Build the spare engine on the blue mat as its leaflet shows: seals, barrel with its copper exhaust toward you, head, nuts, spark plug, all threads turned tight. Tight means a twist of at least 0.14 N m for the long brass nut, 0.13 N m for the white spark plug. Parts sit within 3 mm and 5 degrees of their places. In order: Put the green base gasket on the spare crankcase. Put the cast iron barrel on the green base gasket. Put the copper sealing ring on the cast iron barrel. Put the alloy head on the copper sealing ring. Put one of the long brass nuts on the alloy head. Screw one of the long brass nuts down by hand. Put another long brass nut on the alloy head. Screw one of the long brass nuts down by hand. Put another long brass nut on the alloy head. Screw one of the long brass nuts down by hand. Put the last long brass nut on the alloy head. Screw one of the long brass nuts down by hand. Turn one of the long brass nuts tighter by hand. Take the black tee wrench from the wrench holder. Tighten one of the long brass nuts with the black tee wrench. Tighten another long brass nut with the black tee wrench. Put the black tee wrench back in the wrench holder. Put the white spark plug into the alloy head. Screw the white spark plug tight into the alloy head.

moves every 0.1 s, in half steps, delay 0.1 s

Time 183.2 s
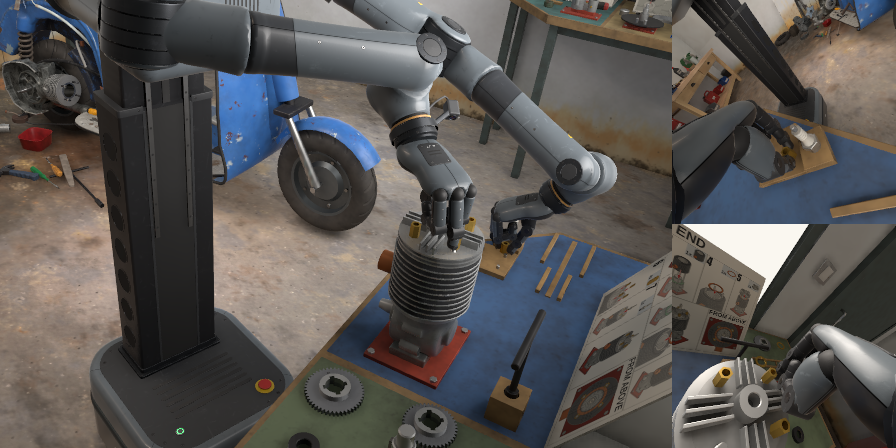C534 R548628441512597477542474413000t524544581i524549624m506544575r487541567e451566444 L598683518500600500596500471000t517466623i524442625m506455564r486457556e556602555

R508492541i500497499
R534498525
R539506496i500499500
R526508471
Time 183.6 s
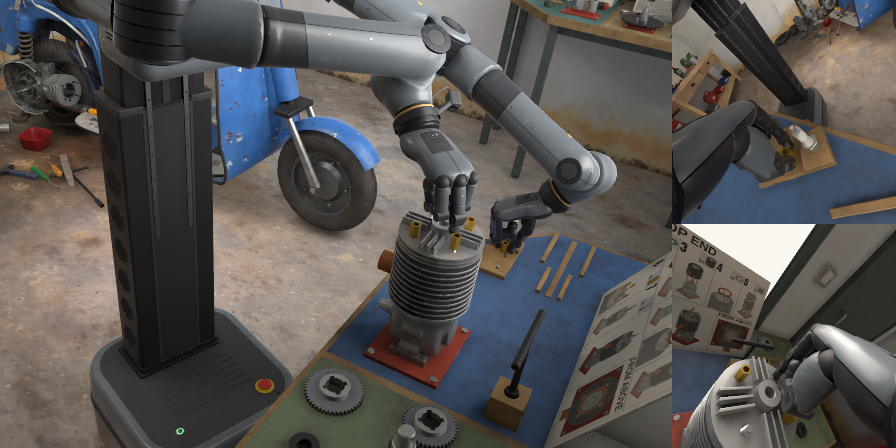C534 R554628446511597477542474413000t524544581i523547624m506544575r487541567e456566447 L598683518500600499596500471000t517466623i524442625m506455564r486457556e556602555

R503504460
R482500466
R471498484
R468500507e478500484
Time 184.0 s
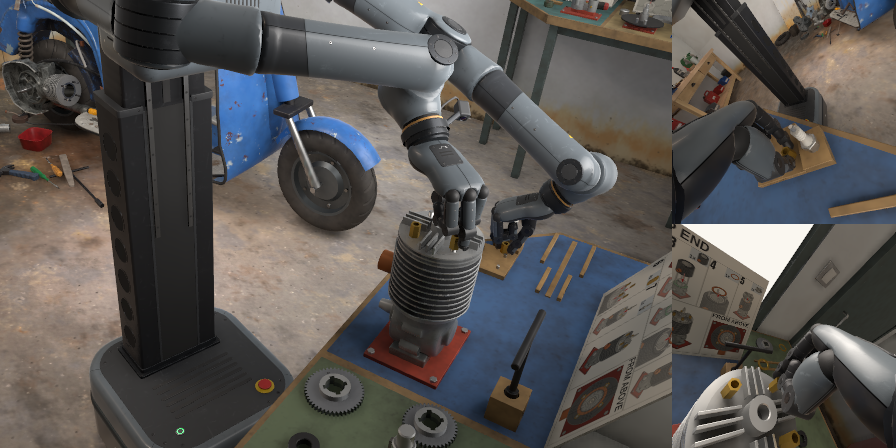C534 R552629439511597477542474413000t524544581i524548624m506544575r487541567e453566445 L598683518500600500596500471000t517466623i524442625m506455564r486457556e556602555

R476496528e490498493
R490490543e504496502
R508490541e516498511
R534500525i500498499e530508520
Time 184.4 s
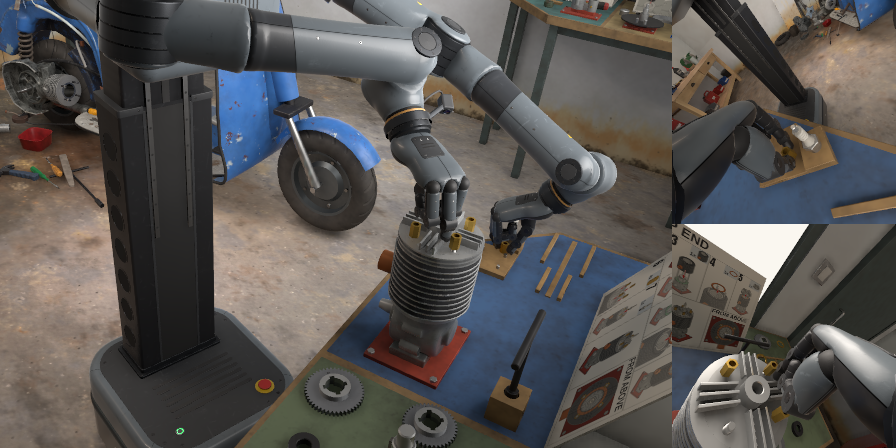C534 R549627445512597477542474413000t524544581i523547624m506544575r487541567e452566445 L598682518500600499596500471000t517466623i524442625m506455564r486457556e556601555

R539508496i500499500
R526506471
R503502460
R482500466
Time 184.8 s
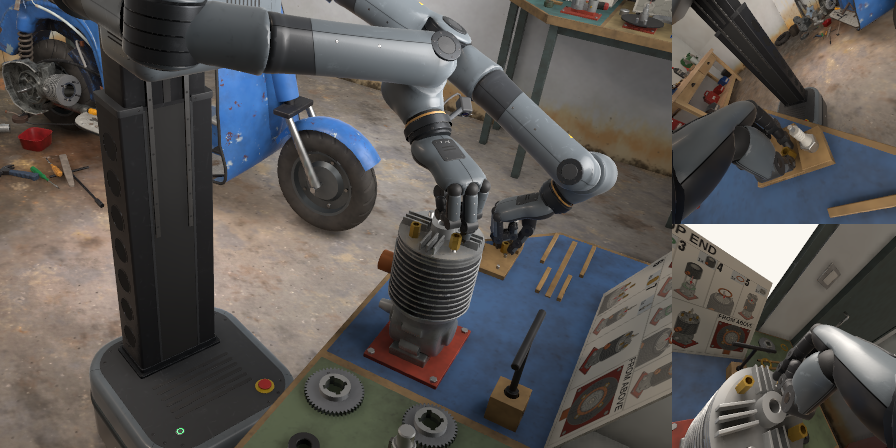C534 R555629441511597477542474413000t524544581i523547624m506544575r487541567e455568447 L598683518500600500596500471000t517466623i524442625m506455564r486457556e556602555

R470500483
R469498508
R476496528
R488492541
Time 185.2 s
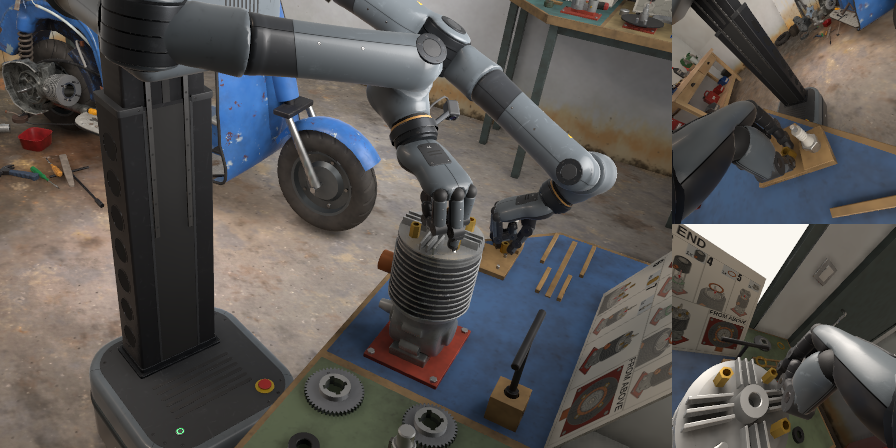C534 R549628441512597477542474413000t524544581i524550625m506544575r487541567e451566444 L598683518500600500596500471000t517466623i524442625m506455564r486457556e556602555

R508492541i500497499
R534498525i500497499
R543506500 L502500503
R528508474i500499500
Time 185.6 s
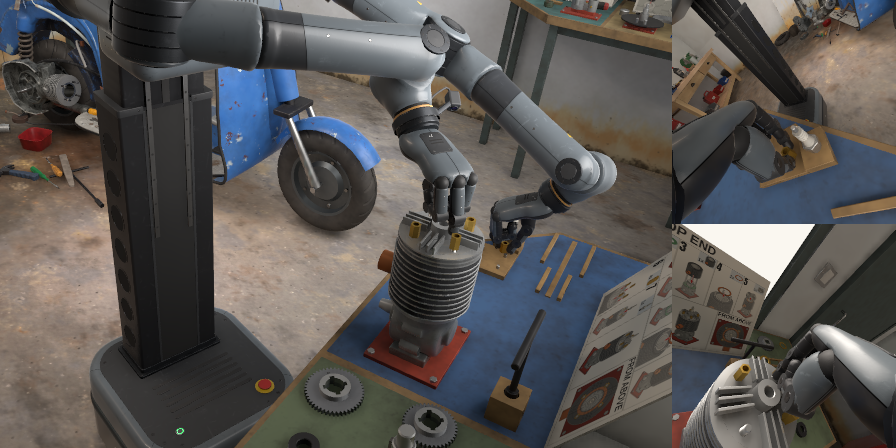C534 R554628446511597477542474413000t524544581i524548624m506544575r487541567e456567447 L598683518500600499596500471000t517466623i524442625m506455564r486457556e556602555

R504504459 L499500498
R480502463
R468498481
R468498507
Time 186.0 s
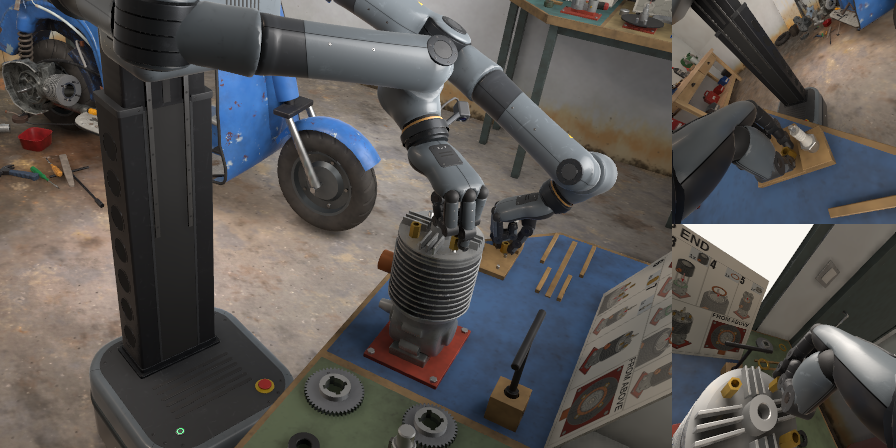C534 R552629439511597477542474413000t524544581i524548624m506544575r487541567e452567445 L598683518500600500596500471000t517466623i524442625m506455564r486457556e556602555

R473496520
R475492516i500497499
R479490506
R488494501i500499500
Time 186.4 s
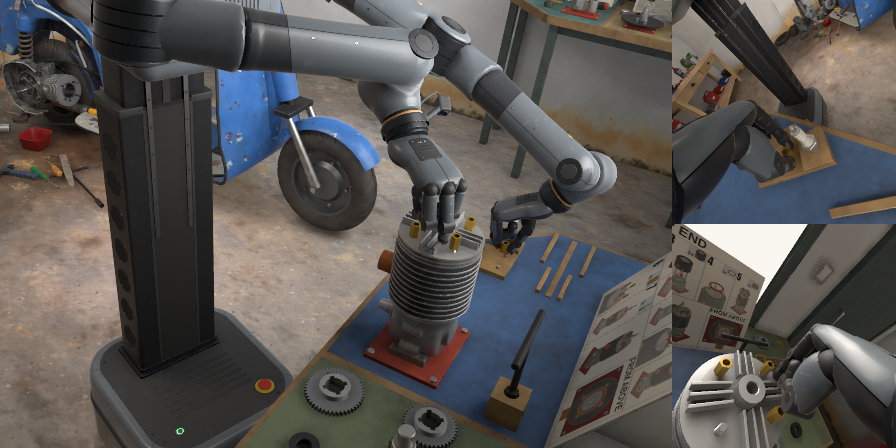C534 R546628442512597477542474413000t524544581i523547624m506544575r487541567e449565442 L598683518500600499596500471000t517466623i524442625m506455564r486457556e556602555

hold
hold
hold
R512496519
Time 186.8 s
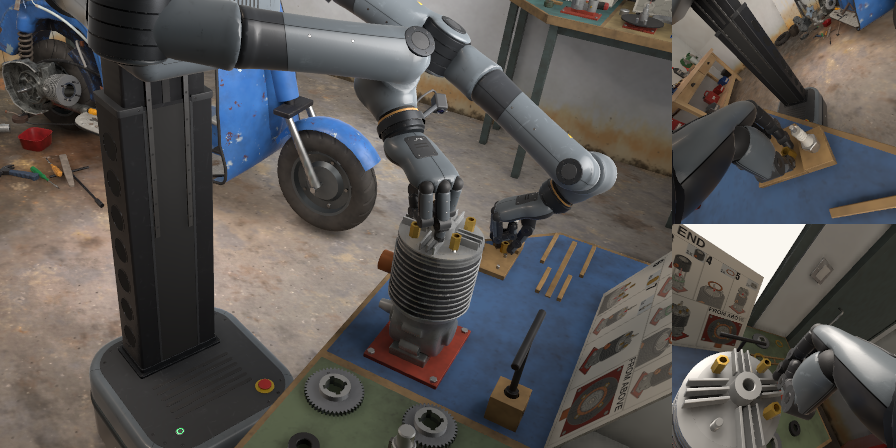C534 R546627442512597477542474413000t524544581i523547624m506544575r487541567e448565442 L598683518500600500596500471000t517466623i524442625m506455564r486457556e556602555

R524494532
R539502526
R545512506 L500500500
R531512482
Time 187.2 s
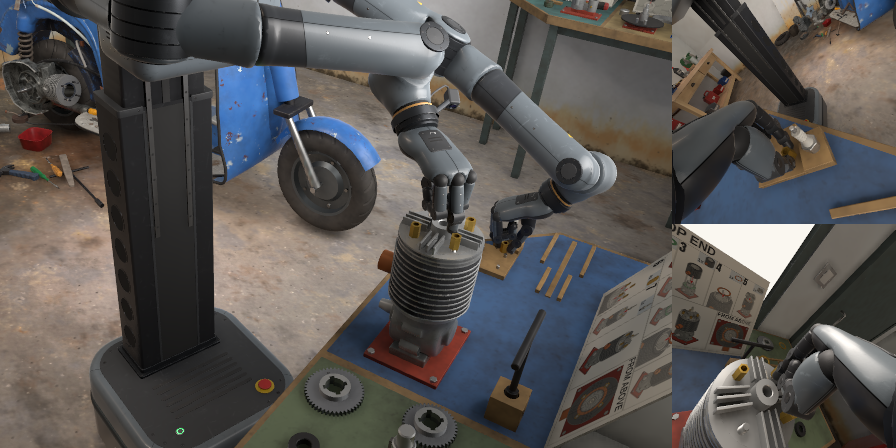C534 R553628446511597477542474413000t524544581i523547624m506544575r487541567e456566447 L598683518500600499596500471000t517466623i524442625m506455564r486457556e556602555

R511506462500500500500
R490502463e485508486
R474500475
R469498498
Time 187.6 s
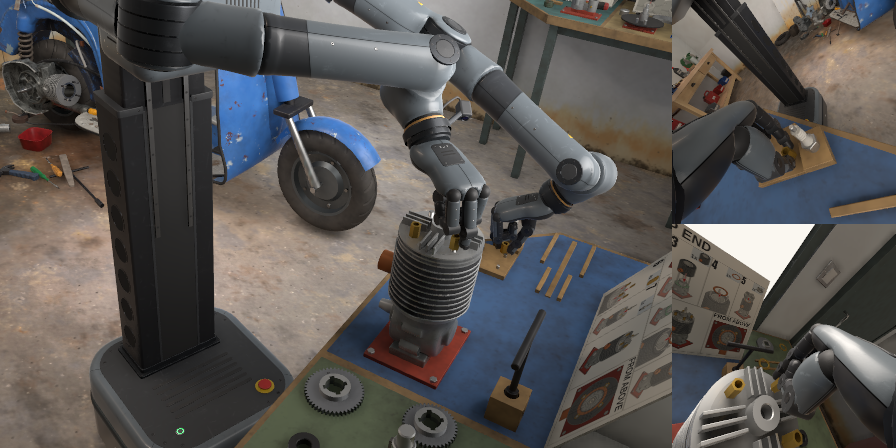C534 R553629439511597477542474413000t524544581i524549624m506544575r487541567e453567445 L598683518500600500596500471000t517466623i524442625m506455564r486457556e556602556

R472496519
R482492536
R498490547i500496499 Lt504490497
R524496535i500496499
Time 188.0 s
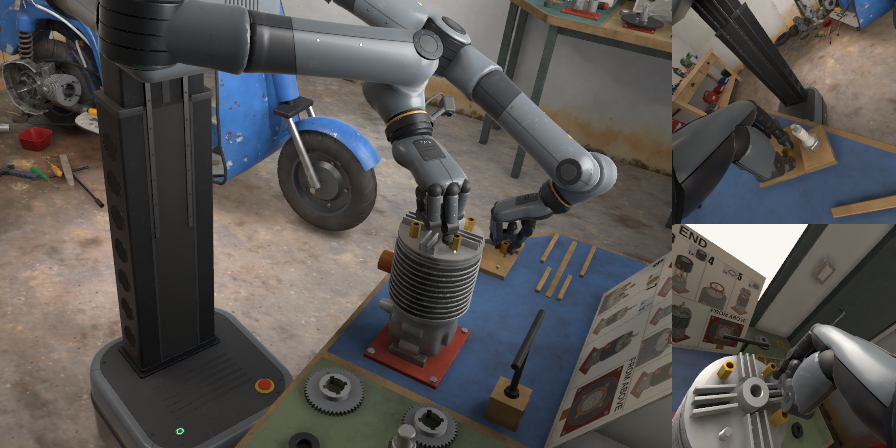C534 R548628444511597477542474413000t524544581i523547624m506544575r487541567e452566444 L598683518500600500596500471000t517466623i524442625m506455564r486457556e556602556

R543504510
R534508482i500499500
R514504462
R488502461i500501500
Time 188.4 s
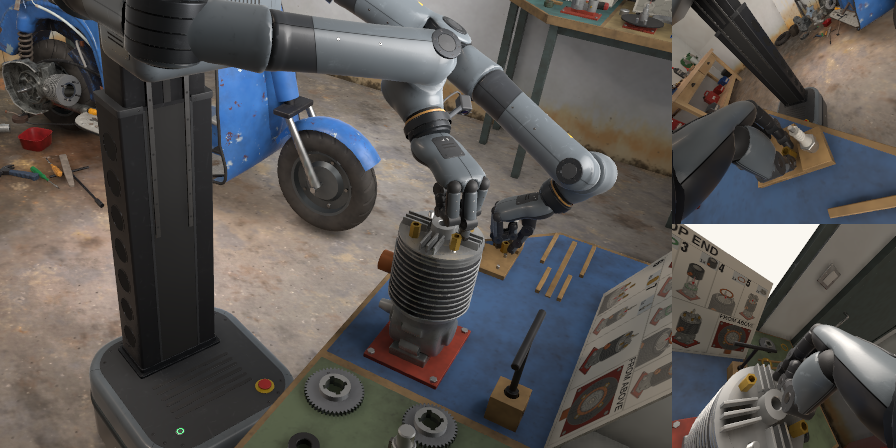C534 R555629442511597477542474413000t524544581i523547624m506544575r487541567e456567447 L599683518500600499596500471001t518466623i524442625m506455564r486457556e556602556

R472500473
R468498497i500498499
R473496520i500497499
R485494536
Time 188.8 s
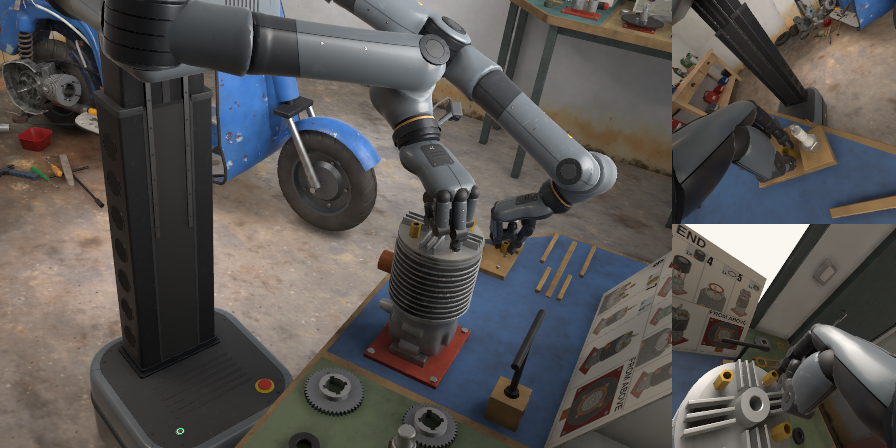C534 R549629440511597477542474413000t524544581i524550624m506544575r487541567e451566444 L598683518500600500596500471001t518466623i524442625m506455564r486457556e556602556

R500490543i500495498
R524494535i499494498
R542502513i500499500
R535508484i500501501
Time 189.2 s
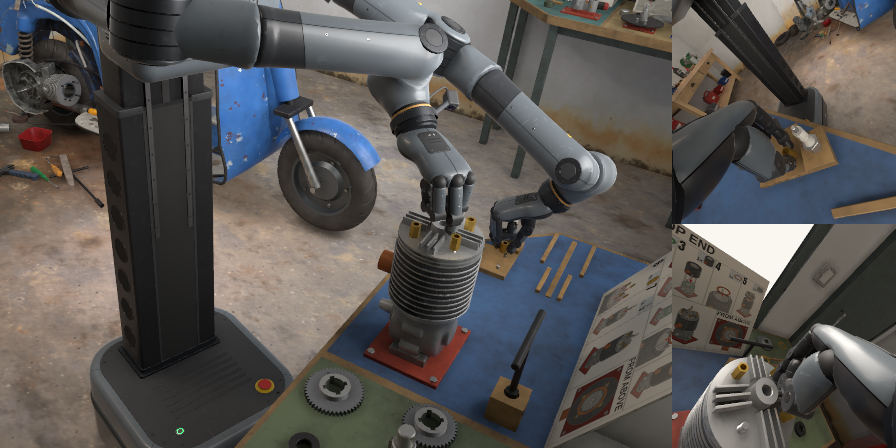C534 R553628446511597477542474413000t524544581i523546623m506544575r487541567e456566447 L598683518500600499596500471001t518466623i524442625m506455564r486457556e556602556

R513506460i500501500
R488502461
R471500474
R469498498i500501500e477500482
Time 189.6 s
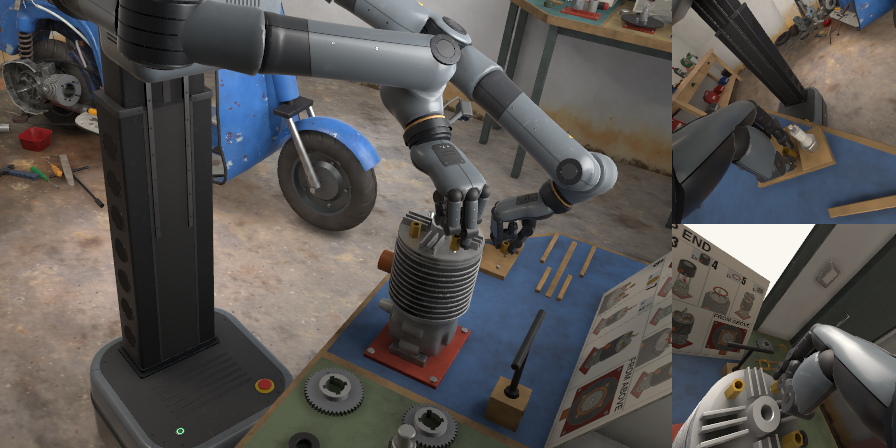C534 R553629439511597477542474413000t524544581i524548624m506544575r487541567e453566445 L598683518500600500596500471001t518466623i524442625m506455564r486457556e556602556

R473496520e486502488
R484492539
R499490546i500499500
R525496534i500499500
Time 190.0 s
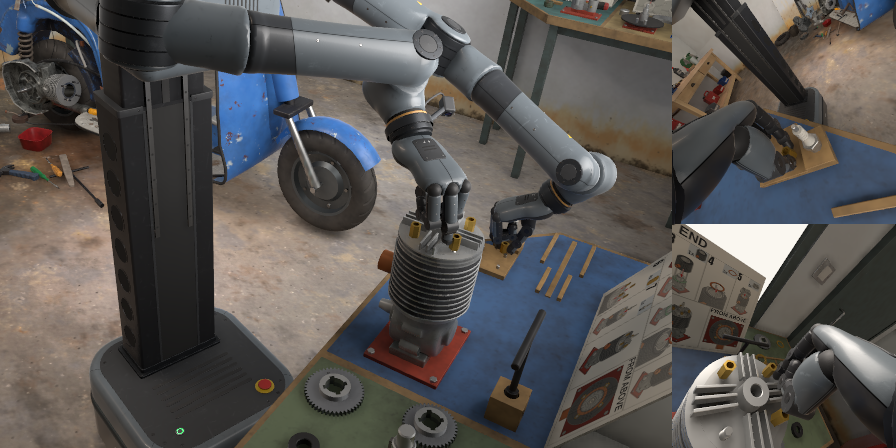C534 R548628444511597477542474413000t524544581i524548624m506544575r487541567e452566444 L598683518500600500596500471001t518466623i524442625m506455564r486457556e556601555

R544504512i500499500
R535506484 L502502503
R514504462 L500500500t502490497
R488502461 L498498497
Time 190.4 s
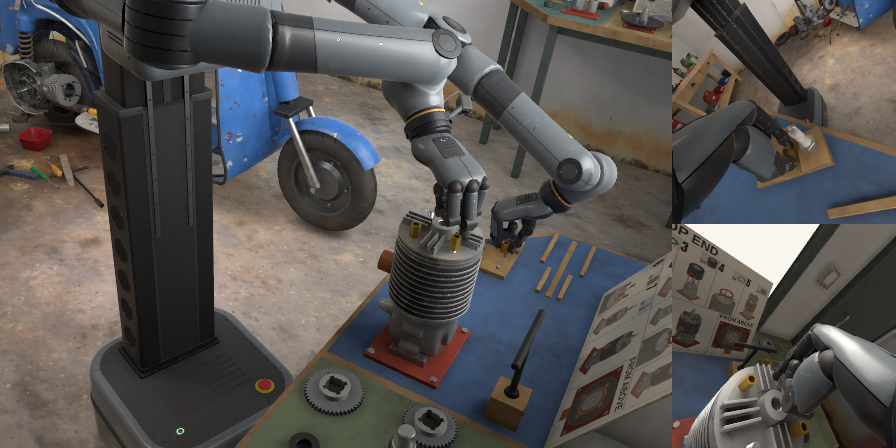C534 R556629442511597477542474413000t524544581i524547624m506544575r487541567e456568447 L599683519500600500596500471001t518466623i524442625m506455564r486457556e556602556

R471500474
R469498498
R473498520
R485494536
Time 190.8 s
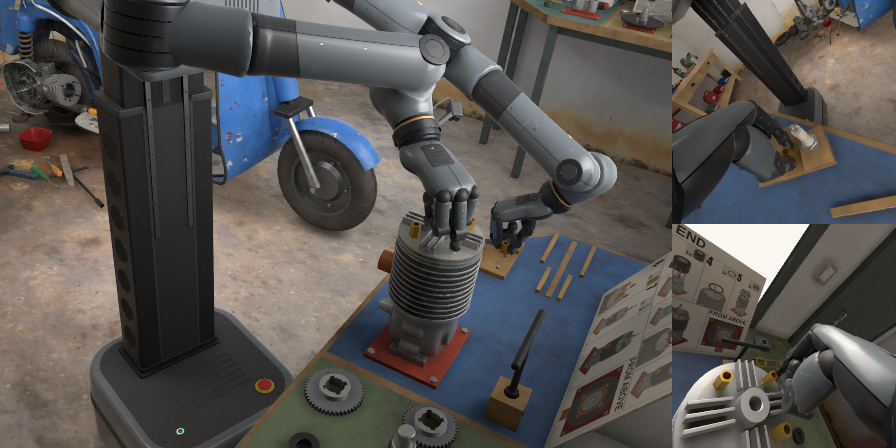C534 R549629440511597477542474413000t524544581i524549625m506544575r487541567e451566444 L598683518500600500596500471000t517466623i524442625m506455564r486457556e556602555

R499490546i500497499
R524494535i500497499
R542502513
R537508482i500499500
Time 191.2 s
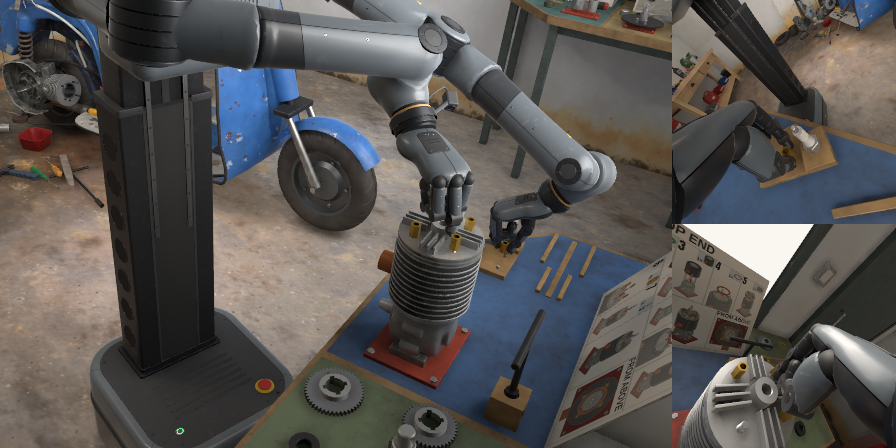C534 R553628446511597477542474413000t524544581i523547624m506544575r487541567e455566447 L598683518500600499596500471000t517466623i524442625m506455564r486457556e556602555

R516506461
R488502461
R472498476
R469498498i500499500
